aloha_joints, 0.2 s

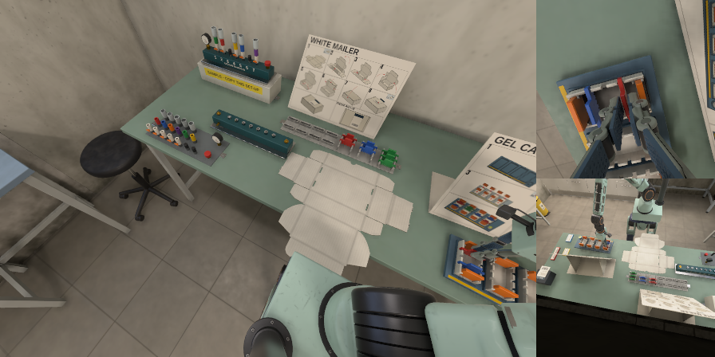R joints 67 45 33 106 -36 41 -100, 392 -315 65, -1 0 -100, 100 -5 -1, 10. Torso joints 402. Base. Camera -21 168 702, 45 25 -86, 48 -88 0
[1.165, 0.779, 0.584, 1.850, -0.634, 0.714, -1.738, 0.07, 0.402, 0.000, 0.000, 0.000]

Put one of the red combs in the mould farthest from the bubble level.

[1.180, 0.752, 0.603, 1.852, -0.614, 0.739, -1.753, 0.14, 0.402, 0.000, 0.000, 0.000]
